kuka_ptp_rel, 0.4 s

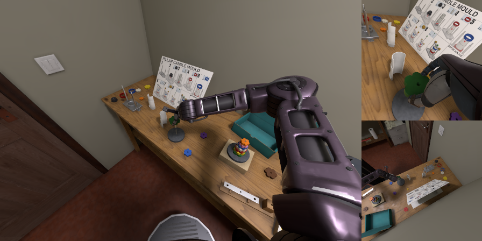R joints 100 29 -117 106 -134 55 -60, 556 -18 135, 9 36 -93, 97 -25 0, 28, tips 14 11 105, 13 66 105, 5 38 53, -9 36 47, -18 35 43. Torso joints 689. Base. Camera 131 -9 571, 69 -6 -72, -9 -100 0

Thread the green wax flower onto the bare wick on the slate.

PTP_REL {A1 -0.97, A2 0.30, A3 -0.24, A4 0.06, A5 -1.35, A6 -0.18, A7 0.52}
GRIP(12.4)
